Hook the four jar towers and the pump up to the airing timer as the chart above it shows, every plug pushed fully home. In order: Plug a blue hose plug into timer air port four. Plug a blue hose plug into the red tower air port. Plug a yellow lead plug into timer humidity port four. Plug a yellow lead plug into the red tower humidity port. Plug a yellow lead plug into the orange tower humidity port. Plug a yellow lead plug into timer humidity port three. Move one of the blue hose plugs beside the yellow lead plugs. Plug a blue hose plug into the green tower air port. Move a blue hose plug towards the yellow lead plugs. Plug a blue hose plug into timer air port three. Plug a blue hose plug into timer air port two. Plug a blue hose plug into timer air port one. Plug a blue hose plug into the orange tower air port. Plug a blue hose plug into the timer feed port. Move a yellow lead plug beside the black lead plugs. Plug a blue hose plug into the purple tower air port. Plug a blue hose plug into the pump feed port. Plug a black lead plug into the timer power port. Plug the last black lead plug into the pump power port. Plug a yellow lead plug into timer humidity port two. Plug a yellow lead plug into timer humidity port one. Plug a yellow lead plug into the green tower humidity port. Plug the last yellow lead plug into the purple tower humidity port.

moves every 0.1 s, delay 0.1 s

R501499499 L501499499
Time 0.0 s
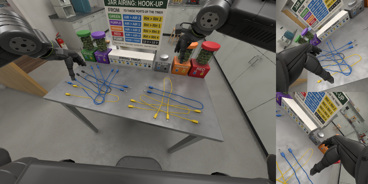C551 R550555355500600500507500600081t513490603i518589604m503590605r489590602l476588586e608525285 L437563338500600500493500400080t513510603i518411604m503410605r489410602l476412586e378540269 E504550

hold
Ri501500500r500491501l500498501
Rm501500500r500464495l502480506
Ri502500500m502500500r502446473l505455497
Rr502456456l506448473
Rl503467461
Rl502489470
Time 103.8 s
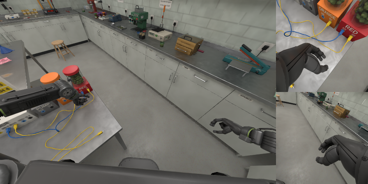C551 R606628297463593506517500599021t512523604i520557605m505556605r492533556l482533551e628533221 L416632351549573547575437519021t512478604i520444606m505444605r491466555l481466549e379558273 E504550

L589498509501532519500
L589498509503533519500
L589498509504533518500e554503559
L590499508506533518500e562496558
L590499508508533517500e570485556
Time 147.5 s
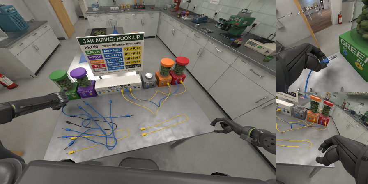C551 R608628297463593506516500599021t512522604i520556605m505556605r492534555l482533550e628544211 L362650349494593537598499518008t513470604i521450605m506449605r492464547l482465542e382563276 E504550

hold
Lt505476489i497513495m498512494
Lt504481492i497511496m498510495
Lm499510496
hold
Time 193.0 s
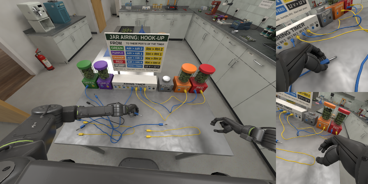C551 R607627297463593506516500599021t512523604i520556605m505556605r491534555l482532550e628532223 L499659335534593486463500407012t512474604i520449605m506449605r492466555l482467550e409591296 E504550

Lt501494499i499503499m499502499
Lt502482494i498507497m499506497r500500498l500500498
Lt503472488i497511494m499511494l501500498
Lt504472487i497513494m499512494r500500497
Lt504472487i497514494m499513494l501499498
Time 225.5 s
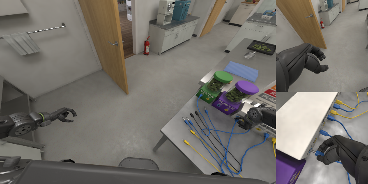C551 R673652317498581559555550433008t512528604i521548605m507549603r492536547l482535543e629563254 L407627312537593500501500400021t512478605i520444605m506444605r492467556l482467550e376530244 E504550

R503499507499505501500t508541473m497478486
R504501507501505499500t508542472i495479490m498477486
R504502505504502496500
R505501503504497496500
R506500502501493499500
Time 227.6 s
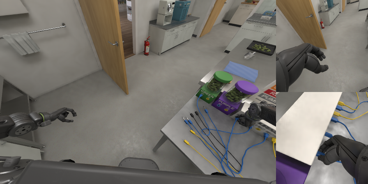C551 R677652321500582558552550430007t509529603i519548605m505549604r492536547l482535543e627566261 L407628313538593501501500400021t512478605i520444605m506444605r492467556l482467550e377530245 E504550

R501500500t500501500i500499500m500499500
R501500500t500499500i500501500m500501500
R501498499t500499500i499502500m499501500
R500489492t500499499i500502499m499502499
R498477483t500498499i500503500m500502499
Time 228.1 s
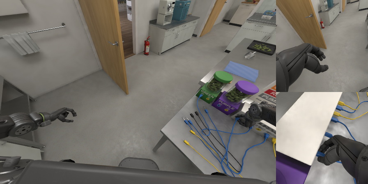C551 R677651321500581558552550431012t508526604i518550605m505551605r492536547l482535543e627565259 L407628312537593500501500400021t512478605i520444605m506444605r492467556l482467550e376530244 E504550

R490461470t502495500i501505500m500506500r500500501l500499502
R478450462500498499500t503496501m500505501r500498505l501498503
R462451471496488496500t503498501m500502501r500499504l500499503
R449459488492477491500t502500501
R442474511488467486500r500500502l500500501
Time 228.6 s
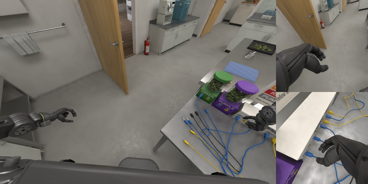C551 R670637310499582557557547433022t511522604i519556605m505556605r492534551l482533546e631556241 L407627312537593500501500400021t512478605i520444605m506444605r492467556l482467550e376530244 E504550

R441487527487462482500l500500501
R442497537488459479500t501500500m500501500l500500501
R443503540490458477500r500500502l500500501
R445511541493459477500l500500501e496508535
R449519539496462479500r500500502l501500501
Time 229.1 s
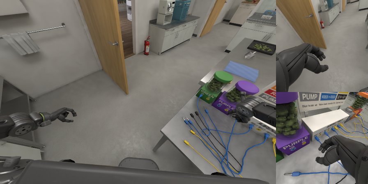C551 R647633321497591540593518467021t512522604i519556605m505556605r492534553l481533547e632556241 L407628312537593500501500400021t512478605i520444605m506444605r492467556l482467550e376530244 E504550

R462528533498472484500l501500501
R476532525500482490500l500500501
R488526515l500500501
Rl500500501
R498506501
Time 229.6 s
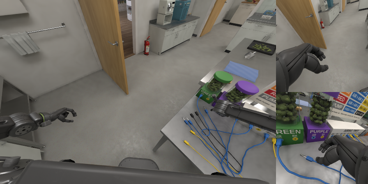C551 R636644332501593537600500497021t512522604i519556605m505557605r492534555l482533549e629561255 L407628312537593500501500400021t512478605i520444605m506444605r492467556l482467550e376531243 E504550

hold
hold
hold
R500511504500499500500
R500522508
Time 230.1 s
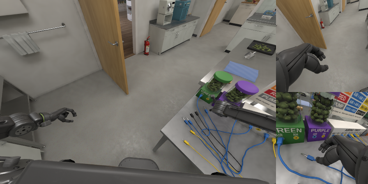C551 R635645332501593538600500498021t512522604i519556605m505557605r492534555l482533549e628562256 L407628312537593500501500400021t512478605i520444605m506444605r492467556l482467550e376531244 E504550

R500531511500498500500
R500533512
R500531511e488514523
R500526509t500502500i500498500m500497500l500499501
R500517505t500504500i500496500m500495500
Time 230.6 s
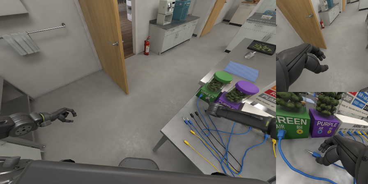C551 R635656337500593537600500500021t512522604i519556605m505557605r492534555l482533549e625567263 L407628312537593500501500400021t512478605i520444605m506444605r492467556l482467550e376531243 E504550

R500509502t500504500
Rt500504500i500496500m500495500
Rt500504500i500496500
R500502500i500496500m500496500
Rt500501500i500499500m500500501
Rt501511496i499495498m500496498r500500499l501501499
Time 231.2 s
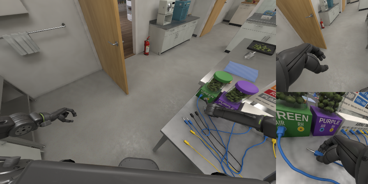C551 R636659338501593538600500500012t513526605i520550606m505550605r492534555l482532550e623569267 L407628312537593500501500400021t512478605i520444605m506444605r492467556l482467550e376531244 E504550

Rt502522491i498490496m499491496r500500498l501500498
Rt503528487i498487494m499488494
Ri498487494r500500498l501500498
Ri498486494m500487495r500500498l501500498
Rr500500498
Rm499488495r500500498l500500498
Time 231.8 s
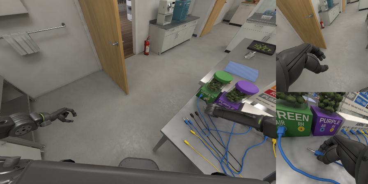C551 R636659338500593538600500500008t512529604i519550605m505550604r492534552l483533547e623569267 L407628312537593500501500400021t512478605i520444605m506444605r492467556l482467550e376531244 E504550

R500499499
R500488499r500500498l500500498
R500474499
R501451499t503523490i499488495m500489495r500500498l500501498
R502436494t503519492i499489496m500491496r500501498
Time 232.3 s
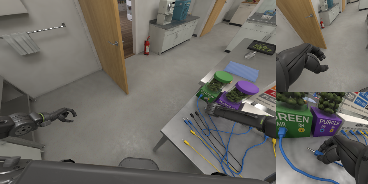C551 R635657338500593537600500500008t512529604i519550605m504550604r492534550l483533545e624568265 L407628312537593500501500400021t512478605i520444605m506444605r492467556l482467550e376530243 E504550

R512436477500504500500t503522490i498488495m500489495
R523445458500509500500t503525489i497487495m500488494l500501499
R534464439500513500500t503526488r499501499
R541480428500515500500i498486494m500488494
R544491422500517501500l500501500
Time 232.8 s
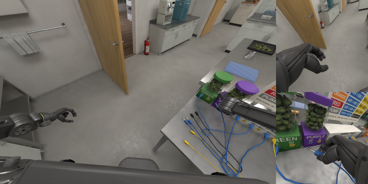C551 R640636331502593538600500494008t513529604i519550605m505550604r492535548l482534543e631559249 L407628312537593500501500400021t512478605i520444605m506444605r492467556l482467550e376530243 E504550

R545495419499517500500
R545496419499518500500e496486439
R545497419500517500500e495487441
R545497419500518500500t502523490i499488495m499489495r500501499e492489444
R545497419500518500500t502518493i499490496m499492496e488488447
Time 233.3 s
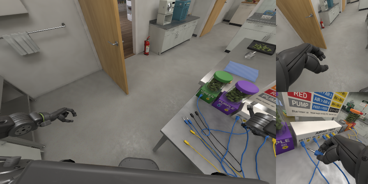C551 R659632298511593536595500470008t513529604i519550605m505550604r491536547l482535543e631552225 L407627312537593500501500400021t512478605i520444605m506444605r492467556l482467550e376530244 E504550

R544497420500517500500
R542498423499516500500
R536498433499514500500
R528498447499512500500
R518498467
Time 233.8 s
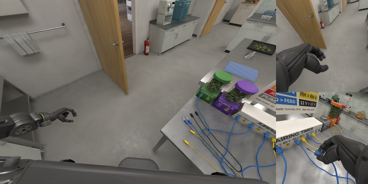C551 R676632268518593533586501450009t513528604i520550605m505550604r491536547l482535543e626548207 L407628312537593500501500400021t512478605i520444605m506444605r492467556l482467550e376531244 E504550

R509499483
hold
hold
hold
hold
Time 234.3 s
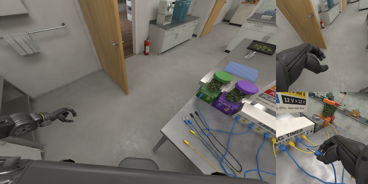C551 R680631259521593531583500444009t513528604i520550605m505550604r491536547l482535543e625547204 L407628312537593500501500400021t512478605i520444605m506444605r492467556l482467550e376531244 E504550

B500497498
B499489493
B497477485
R504502499 B495464477
B493453470
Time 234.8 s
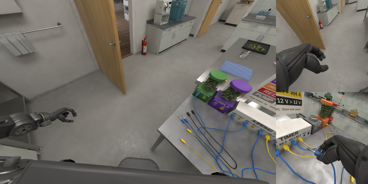C551 R681630259521593531583499444009t513528604i520550605m505550604r491536547l482535543e626547205 L408628312538592500501500400021t512478605i520444605m506444605r492467556l482467550e376531243 E504550

B492446465
B491441462
B491439461
B491440461
B491444463
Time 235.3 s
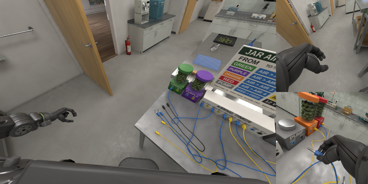C551 R680632259521593531583500444009t513528604i520550605m505550604r491536547l482535543e621547206 L407628312537593500501500400021t512478605i520444605m506444605r492467556l482467550e372531243 E504550

B492450467
B494458473
B496469481
B498482489
hold
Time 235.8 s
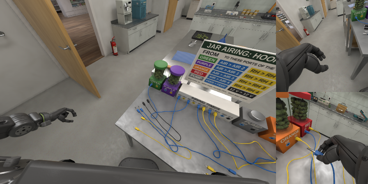C551 R679632259520593531583501444009t513528604i520550605m505550604r491536547l482535543e622547205 L406627312537593500501500400021t512478605i520444605m506444605r492467556l482467550e373531244 E504550

hold
hold
hold
Rt501519493
hold
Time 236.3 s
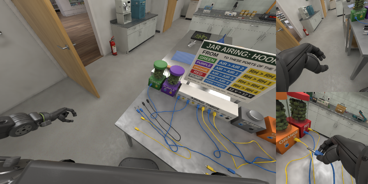C551 R681631259521593531583500444009t513528604i520550605m505550604r491536547l482535543e626547204 L407628312538593500501500400021t512478605i520444605m506444605r492467556l482467550e377531244 E504550

hold
hold
hold
hold
hold
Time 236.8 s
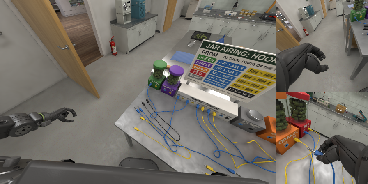C551 R681631259521593531583500444009t513528604i520550605m505550604r491536547l482535543e625547204 L407628312537593500501500400021t512478605i520444605m506444605r492467556l482467550e376531244 E504550

hold
hold
hold
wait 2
R505504506
R512511513
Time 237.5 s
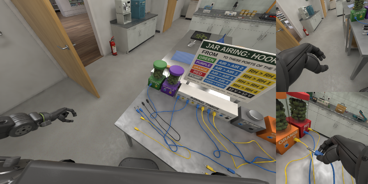C551 R681631259521593531583500444009t513528604i520550605m505550604r491536547l482535543e625547204 L407628312537593500501500400021t512478605i520444605m506444605r492467556l482467550e376531244 E504550

R520522522
R525532529t501521491
R525541530t501523490i498489496m500490496
R522545529500500499500t502526488i498487495m500489495
R519537526t502527487m500488494
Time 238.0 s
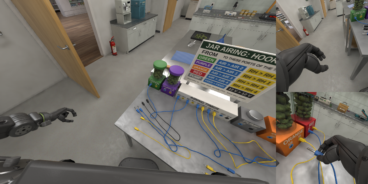C551 R688640267520593531583501444009t512528604i519550605m505550604r491536547l482535543e630552217 L407628312537593500501500400021t512478605i520444605m506444605r492467556l482467550e376531244 E504550

R516525523
R510513515i498486494
R505505508
hold
Rt502519493i498491497m498491496
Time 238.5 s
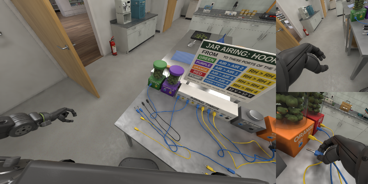C551 R693651275521593531583500444008t512529604i520549605m507550605r491536547l482535543e632557234 L407628312537593500501500400021t512478605i520444605m506444605r492467556l482467550e376531244 E504550

Rt503518493
hold
hold
hold
hold
